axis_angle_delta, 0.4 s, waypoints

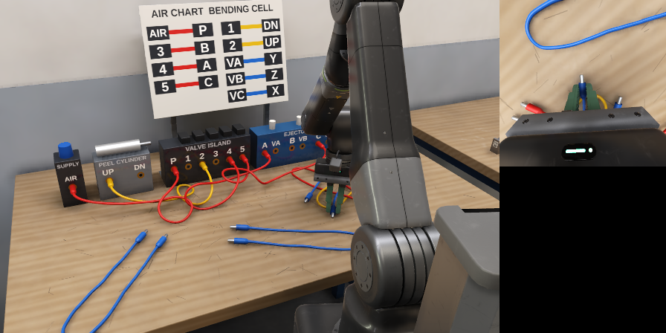R 492 -19 17, -14 4 -99, 27 96 0, 13. Base. Camera -433 259 642, 88 -6 -48, -6 -100 2

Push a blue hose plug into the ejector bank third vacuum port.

position: 0.0 0.0 0.2; rotation: 0.47 0.25 -0.85 0.3; gripper: 0.0
base: 0.1 0.0 0.0
